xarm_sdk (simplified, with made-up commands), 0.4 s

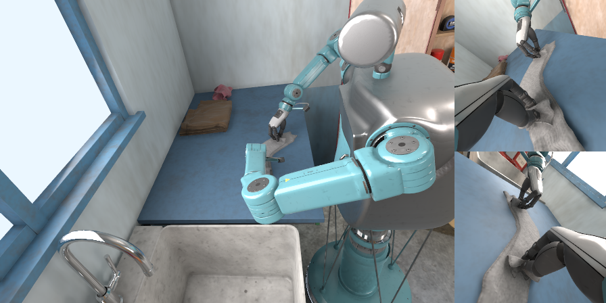R 358 -336 875, 6 6 -100, 73 68 9, 0, tips 15 36 125, 22 48 125, 4 47 125. L 417 -123 874, 2 -8 -100, -23 97 -9, 0, tips 15 -34 125, 21 -48 125, 5 -48 126. Base. Camera 271 699 1634, 25 -75 -61, -97 -18 -17
right.set_servo_cartesian([357.6, -336.1, 874.6, 174.9, -0.1, 133.2])
right.set_gripper_position(0)
right.move_thumb(14.7, 36.4, 124.7)
right.move_index(21.7, 48.2, 125.0)
right.move_middle(4.2, 46.8, 125.3)
left.set_servo_cartesian([416.9, -122.8, 874.3, -175.0, -0.1, -166.6])
left.set_gripper_position(0)
left.move_thumb(14.6, -34.5, 124.5)
left.move_index(21.4, -48.5, 125.1)
left.move_middle(4.5, -47.9, 125.5)
base.move(0.0, 0.0, 0.0)

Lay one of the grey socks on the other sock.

right.set_servo_cartesian([351.1, -336.0, 871.1, 175.8, -0.1, 133.2])
right.move_thumb(20.7, 76.5, 103.0)
right.move_index(16.9, 21.1, 109.2)
right.move_middle(5.4, 33.3, 117.2)
left.set_servo_cartesian([411.8, -118.2, 870.8, -176.0, -0.1, -166.6])
left.move_thumb(20.9, -74.8, 103.0)
left.move_index(17.6, -22.1, 109.8)
left.move_middle(5.2, -33.6, 116.7)
base.move(0.0, -0.1, 0.0)
